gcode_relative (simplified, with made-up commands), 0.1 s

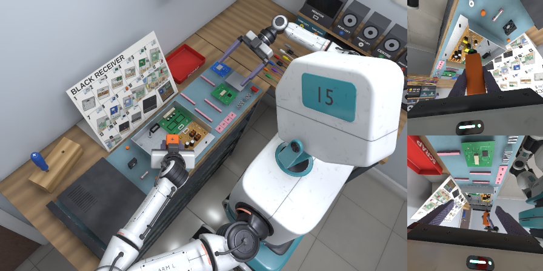R 458 -313 203, 14 81 -57, -99 17 0, 128. L 406 91 187, 49 -51 -70, 72 69 0, 42. Base. Camera 108 455 1109, 23 -44 -87, -75 -65 14

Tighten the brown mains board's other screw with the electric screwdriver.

T2 G91 G1 X0.9 Y0.0 Z1.0 A0.0 B0.3 C1.3 S31.8
